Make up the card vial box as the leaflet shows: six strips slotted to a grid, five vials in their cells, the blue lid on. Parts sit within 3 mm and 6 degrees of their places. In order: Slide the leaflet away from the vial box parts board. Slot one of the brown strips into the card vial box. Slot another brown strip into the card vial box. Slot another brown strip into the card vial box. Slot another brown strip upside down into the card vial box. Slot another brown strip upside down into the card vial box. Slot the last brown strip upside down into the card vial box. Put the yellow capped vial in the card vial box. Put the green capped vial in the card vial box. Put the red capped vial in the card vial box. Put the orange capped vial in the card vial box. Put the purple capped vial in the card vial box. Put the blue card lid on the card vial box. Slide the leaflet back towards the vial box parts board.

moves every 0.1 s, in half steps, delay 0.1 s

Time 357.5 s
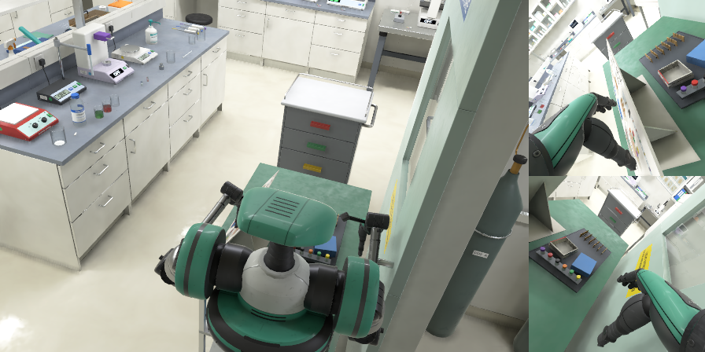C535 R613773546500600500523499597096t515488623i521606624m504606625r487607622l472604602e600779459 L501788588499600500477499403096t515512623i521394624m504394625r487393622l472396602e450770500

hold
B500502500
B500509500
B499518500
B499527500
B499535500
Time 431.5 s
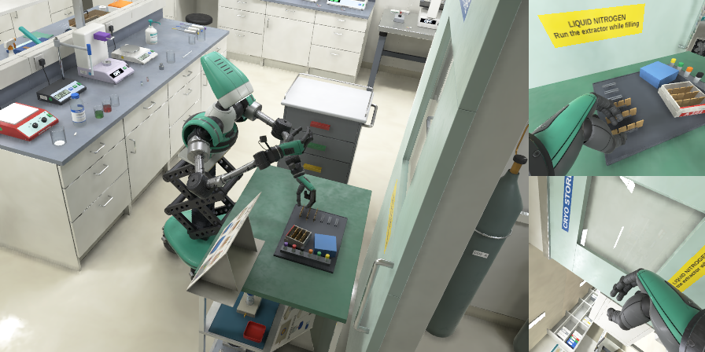C535 R562724657544469584585483450020t515529624i524564625m506565625r490540566l478539559e456798647 L577830662484586452405500532020t515471624i524435625m507436625r490460567l478461560e551794778

hold
Lm500497501
L502502501
hold
hold
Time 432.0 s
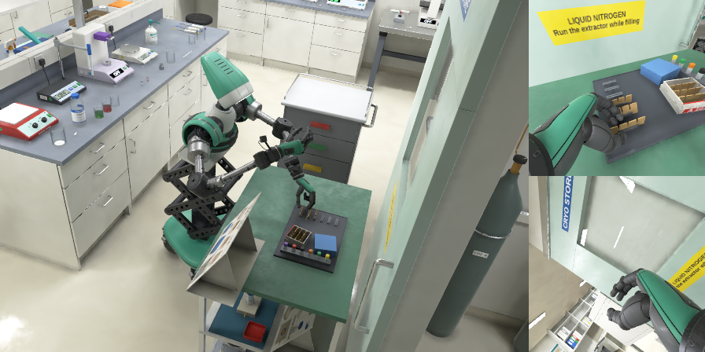C535 R562724657544469584585483450020t515529624i524564625m506565625r490540566l478539559e456798647 L577832663484586452405500532020t515471624i524435625m507436625r490460567l478461560e552794779

Lt500496500i500502501m500504500
Lt500495500i500503501m500506500
R500500500 Lt500495500i500504500m500506499
Lt500495500i500507500m500506500
Lt500495500i500506500m500506500
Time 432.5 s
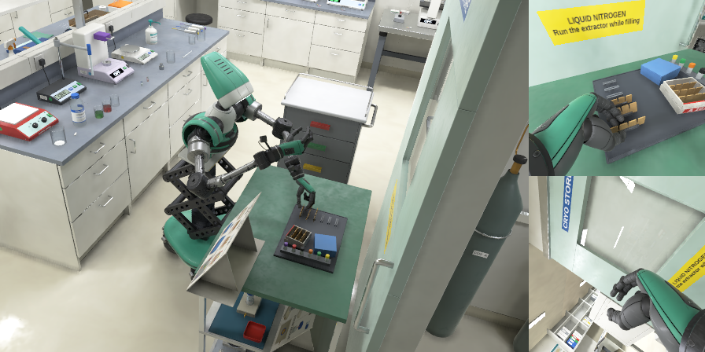C535 R562724657544469584585483450020t515529624i524564625m506565625r490540566l478539559e456798647 L577832663484586452405500532011t515466625i524439626m507442625r490460567l478461560e552794779

Lt500495500i500506500m500505500
Lt500495500i500507500m500505500
Lt500495500m500501499
Lt500498499i499502499m499503499r500500499
Lt500494497i499503498m499505497r500500498l500499499
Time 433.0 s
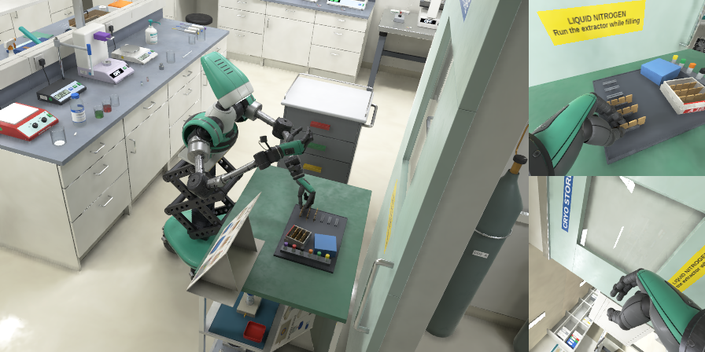C535 R562724657544469584585483450020t515529624i524564625m506565625r490540566l478539559e456798647 L577832663484586452405500532000t515461625i525447627m507445626r490460567l478461560e552794779

Lt501490495i498504497m499507496r500500497l501500497
Lt501487495m499508496r500500497l501499497
Lt501489496r500500497
Lt501491497i499505497r500500497l501500497
Li499506498r500500497l500500498
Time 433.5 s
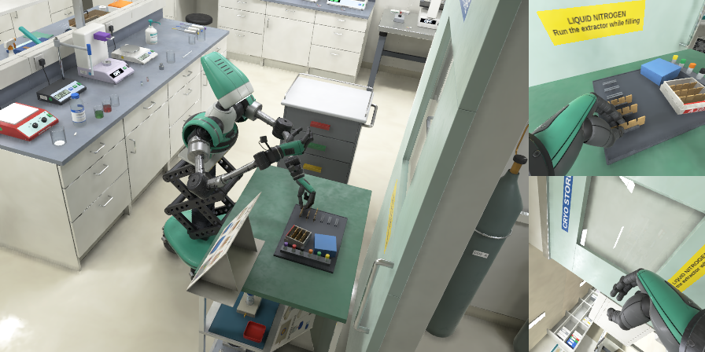C535 R562724657544469584585483450020t515529624i524564625m506565625r490540566l478539559e456798647 L577832662484586452405500532000t515459623i523446625m506446626r490460563l479460557e552794779

Lr500500497l500500498
Lr500500497l500500498
hold
Lr500499498l500499498
L497490501
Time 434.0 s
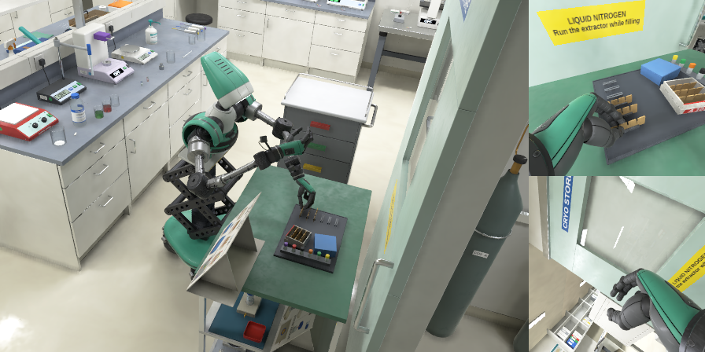C535 R562724657544469584585483450020t515529624i524564625m506565625r490540566l478539559e456798647 L577832662484586452405500532000t515459623i524446626m506446626r490460558l479460553e552794779

R501500504500502500500 L497464501e508464500
R503500505502502501500 L499432504497500501500r500499499l500499499e515436507
R502498507504502501500 L502404507490502505500e519436520
R504498508503502503500 L504386514478506510500e524458537
R506502508501504503500 L509376519464510516500m500505497r499499499l500499499e531486556
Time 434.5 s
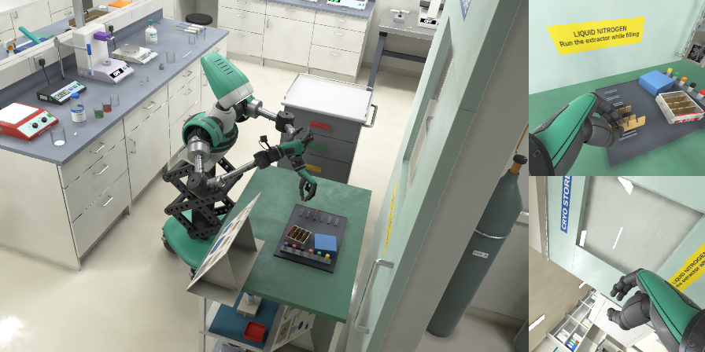C535 R562724658545468583584484448020t515529624i524564625m506565625r490540566l478539559e456798646 L577817663482583448405500532000t515459624i524446626m506447625r490459557l478459552e555784781

R506500508501504503500 L511374524454512521500e532500566
R508504509503504503500 L511376526451514524500e527510563
R506500508503504503500 L511374526449514524500e521512555
R506500508503504503500 L511376524449512524500
R506500506503504503500 L511374524449512524500
